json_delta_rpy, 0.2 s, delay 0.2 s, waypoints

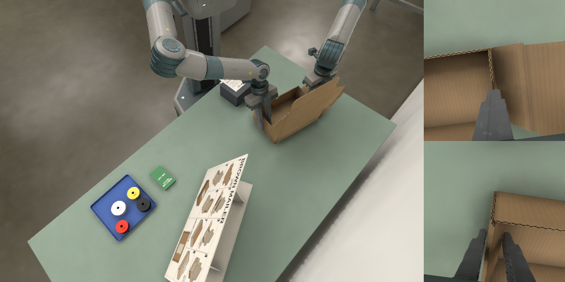R 668 -64 35, 39 2 -92, -5 100 0, 28. L 670 161 71, 1 0 -100, -5 100 0, 0. Base. Camera 1101 -508 1000, -43 19 -88, 47 88 -5

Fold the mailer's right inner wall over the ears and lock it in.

{"right": {"position": {"x": -0.6, "y": -0.5, "z": -9.1}, "rotation": {"roll": 0.1, "pitch": -4.2, "yaw": 0.0}}, "left": {"position": {"x": 0.8, "y": 1.4, "z": -12.0}, "rotation": {"roll": -0.1, "pitch": 0.4, "yaw": -0.7}}}
